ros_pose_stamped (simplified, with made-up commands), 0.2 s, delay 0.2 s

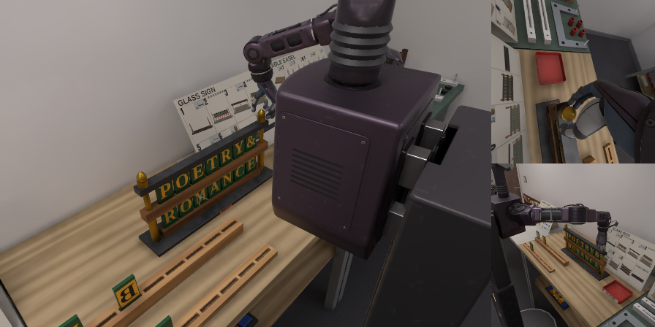R 465 -409 242, 34 24 -91, -75 -52 -41, 36, tips 13 15 104, 20 64 105, 6 64 105, -8 33 56, -18 33 50. Base. Camera -86 394 729, 50 -65 -58, -80 -60 -1
pose: {position: {x: 0.4649, y: -0.4091, z: 0.2415}, orientation: {x: -0.866, y: 0.454, z: -0.097, w: 0.187}}
gripper: {position: 0.0365}
thumb: {thumb_x: 0.0131, thumb_y: 0.0148, thumb_z: 0.1044}
index: {index_x: 0.0198, index_y: 0.0639, index_z: 0.1052}
middle: {middle_x: 0.0056, middle_y: 0.0638, middle_z: 0.1050}
ring: {ring_x: -0.0080, ring_y: 0.0334, ring_z: 0.0556}
little: {little_x: -0.0180, little_y: 0.0329, little_z: 0.0501}
base: {forward: 0.0000, left: 0.0000, turn_left: 0.000}

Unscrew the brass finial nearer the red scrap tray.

pose: {position: {x: 0.4645, y: -0.4094, z: 0.2411}, orientation: {x: -0.862, y: 0.461, z: -0.098, w: 0.185}}
gripper: {position: 0.0274}
thumb: {thumb_x: 0.0121, thumb_y: 0.0198, thumb_z: 0.1044}
index: {index_x: 0.0198, index_y: 0.0589, index_z: 0.1053}
middle: {middle_x: 0.0056, middle_y: 0.0588, middle_z: 0.1050}
ring: {ring_x: -0.0080, ring_y: 0.0337, ring_z: 0.0549}
little: {little_x: -0.0178, little_y: 0.0329, little_z: 0.0501}
base: {forward: -0.0001, left: -0.0001, turn_left: 0.000}
